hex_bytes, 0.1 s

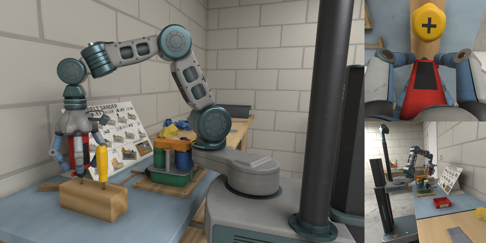R -296 237 660, 0 100 0, -91 0 -41, 52, tips 0 -37 157, 36 0 157, 0 33 157, -35 0 157. Base. Camera 370, 0 17 99, 100 -1 0

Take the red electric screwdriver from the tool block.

800800800800800800CB08008497CD7968007A180079B7A386B8007A3800800800
